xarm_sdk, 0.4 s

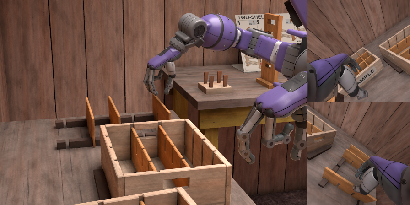R 463 -374 128, 0 0 -100, 100 6 0, 21, tips 15 29 124, 23 65 125, 6 65 125, -10 40 66. L 416 367 222, 6 -5 -100, -100 -2 -6, 64, tips 15 -7 125, 24 -85 126, 7 -86 125, -10 -40 66. Base. Camera 707 1003 506, -15 -95 -29, -99 16 0
right.set_servo_cartesian([463.4, -374.4, 127.9, -180.0, 0.1, 93.3])
right.set_gripper_position(184)
right.move_thumb(15.0, 29.1, 124.2)
right.move_index(23.3, 64.8, 124.9)
right.move_middle(6.1, 65.0, 125.4)
right.move_ring(-10.0, 40.3, 65.7)
left.set_servo_cartesian([415.7, 367.0, 221.9, -176.7, -3.0, -89.1])
left.set_gripper_position(562)
left.move_thumb(15.4, -7.1, 124.7)
left.move_index(23.8, -85.5, 125.6)
left.move_middle(6.7, -85.7, 125.3)
left.move_ring(-10.0, -40.4, 66.1)
base.move(0.0, 0.0, 0.0)

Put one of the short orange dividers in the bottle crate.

right.set_servo_cartesian([463.0, -374.6, 121.5, -180.0, 0.1, 93.2])
right.set_gripper_position(179)
right.move_thumb(15.1, 29.2, 124.2)
right.move_index(23.3, 64.9, 124.9)
right.move_middle(6.1, 64.6, 125.3)
right.move_ring(-10.0, 40.3, 65.2)
left.set_servo_cartesian([415.8, 366.9, 222.0, -176.7, -3.0, -89.1])
left.set_gripper_position(560)
left.move_thumb(15.4, -6.9, 124.7)
left.move_index(24.1, -85.5, 125.5)
left.move_middle(6.7, -85.9, 125.4)
left.move_ring(-9.9, -40.5, 65.5)
base.move(0.1, -0.2, 0.0)
